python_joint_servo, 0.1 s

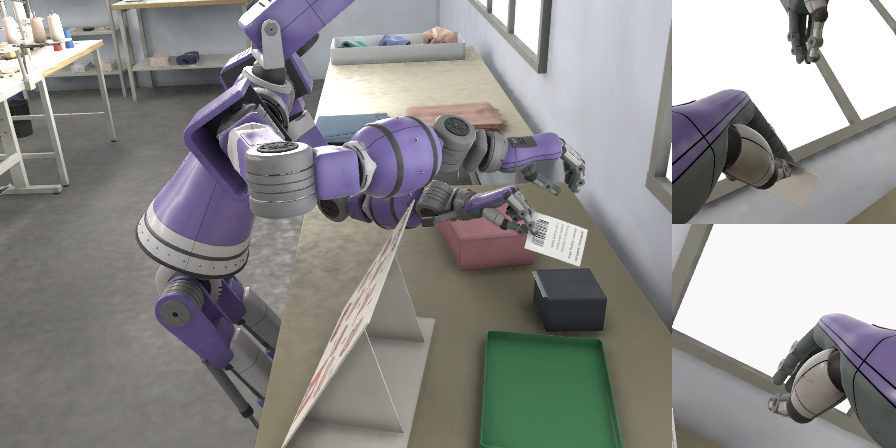R joints 147 78 -121 116 34 -33 75, 591 -308 1133, 57 15 -80, 82 -3 58, 11, tips 15 34 124, 21 59 125, 4 60 125, -13 60 121. L joints 50 -4 -42 88 -19 -13 38, 577 -195 989, 64 -59 -50, -46 23 -86, 0, tips 11 -46 123, 17 -52 125, 7 -45 62, -10 -43 56. Torso joints 440. Base. Camera 246 -1370 1579, -3 90 -43, 100 1 -5
right.servo_j([2.559, 1.368, -2.110, 2.023, 0.599, -0.571, 1.311])
right.gripper.move(0.011)
right.move_thumb(0.015, 0.034, 0.124)
right.move_index(0.021, 0.059, 0.125)
right.move_middle(0.004, 0.060, 0.125)
right.move_ring(-0.013, 0.060, 0.121)
left.servo_j([0.864, -0.072, -0.737, 1.530, -0.328, -0.235, 0.664])
left.gripper.move(0.000)
left.move_thumb(0.011, -0.046, 0.123)
left.move_index(0.017, -0.052, 0.125)
left.move_middle(0.007, -0.045, 0.062)
left.move_ring(-0.010, -0.043, 0.056)
torso.move(0.440)
base.move(0.000, 0.000, 0.000)

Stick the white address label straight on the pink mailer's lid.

right.servo_j([2.560, 1.368, -2.110, 2.023, 0.600, -0.571, 1.310])
right.move_thumb(0.015, 0.033, 0.124)
right.move_index(0.021, 0.060, 0.125)
left.servo_j([0.884, -0.055, -0.761, 1.554, -0.358, -0.267, 0.723])
left.move_thumb(0.020, -0.073, 0.109)
left.move_index(0.023, -0.023, 0.107)
left.move_ring(-0.011, -0.043, 0.056)
